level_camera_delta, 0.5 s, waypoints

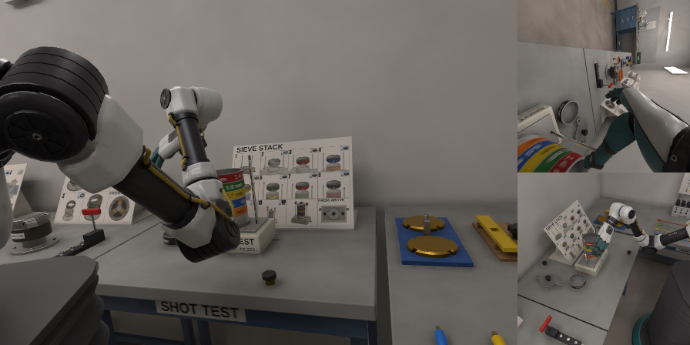R -227 124 908, 0 76 65, -100 5 -5, 96, tips 15 -20 119, 21 113 120, 4 114 121, -13 115 117, -28 109 99. Base. Camera 367, -2 17 99, 99 11 0

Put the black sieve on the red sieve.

R427613576502523510500t500500500i500500500m500500500r500500500l499503498 B500500500
